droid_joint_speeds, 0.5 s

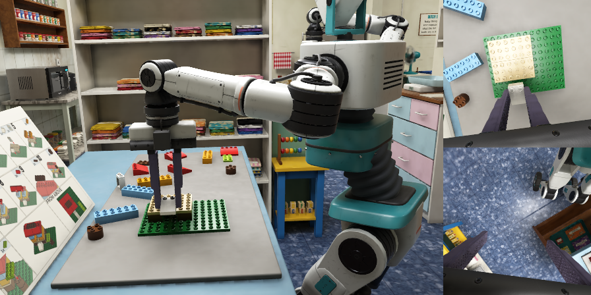R joints -7 114 30 112 -60 100 -147, 341 -377 1080, 0 0 -100, 0 100 0, 128. L joints 98 120 -89 113 -90 99 -54, 208 572 918, 0 0 -100, -74 -67 0, 31. Torso joints 323. Base. Camera -353 1082 1222, 61 -75 -25, -78 -62 -3

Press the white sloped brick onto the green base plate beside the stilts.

[0.00, 0.00, 0.00, 0.00, 0.00, 0.00, 0.00, 0.00, -0.05, 0.01, -0.17, 0.01, -0.06, -0.21, 0.00, 1.00, 0.000, 0.000, 0.000, 0.000]
